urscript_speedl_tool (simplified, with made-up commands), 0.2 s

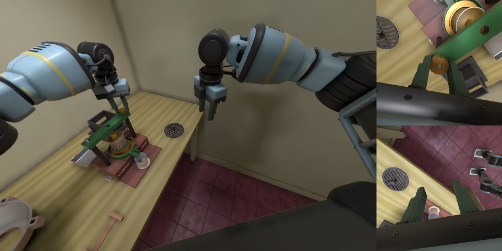R 66 291 358, 0 100 0, 49 0 -87, 46. L -280 328 423, 1 100 0, -96 0 -28, 29. Base. Head -12 45. Camera 571, 0 71 71, 100 0 0

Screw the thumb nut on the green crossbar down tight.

right: speedl(in_tool([0.000, 0.000, 0.000, 0.00, 0.00, 0.00]), a=5)
right: rq_move(147)
left: speedl(in_tool([0.000, 0.000, 0.000, -0.01, 0.01, 1.70]), a=5)
left: rq_move(209)
set_base([0.000, 0.000, 0.00])
set_head([0.00, 0.00])
